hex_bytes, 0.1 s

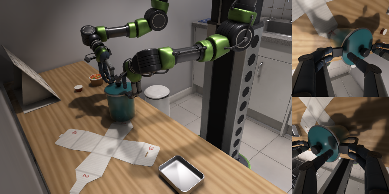R -199 452 951, 25 91 -34, -55 42 72, 37, tips 0 -26 145, 12 27 147, -12 27 147. L -104 452 826, -25 91 34, -55 -42 72, 36, tips 0 26 145, 12 -27 146, -12 -27 146. Base. Camera 1440, -4 51 86, 100 7 0

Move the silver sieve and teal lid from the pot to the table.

800800800800800800BCB8008008008007EE7F78007EC7F7800800800800800800BD6800800800800816803800816803800800800
